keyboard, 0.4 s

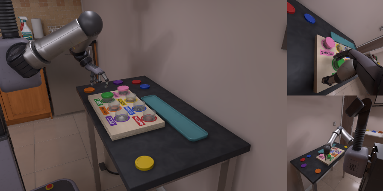R -231 393 1061, 0 100 0, 94 0 -33, 66, tips 12 0 104, 20 78 105, 5 79 105, -8 34 56. Base. Camera 1336, -1 40 92, 100 2 0

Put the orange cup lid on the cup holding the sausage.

> a51 f8 w70 q14 x1 thumb 0 1 0
